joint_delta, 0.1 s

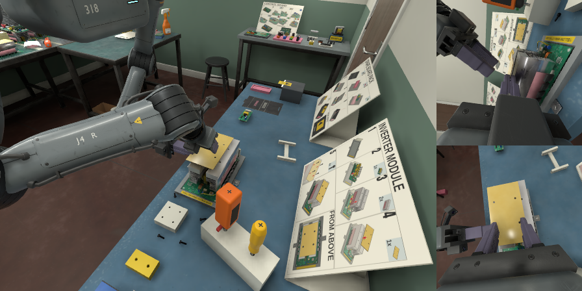R joints 32 37 -53 113 -70 -22 -132, 358 -31 156, 0 57 -82, 100 0 0, 47. L joints -20 -1 -64 79 68 25 -80, 301 -25 104, 100 0 0, 0 0 -100, 0. Torso joints 516. Base. Camera 579 -473 584, -29 70 -65, 91 41 4

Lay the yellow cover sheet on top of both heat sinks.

R490501496491514497482500 L500497502491499503504499 B500500500
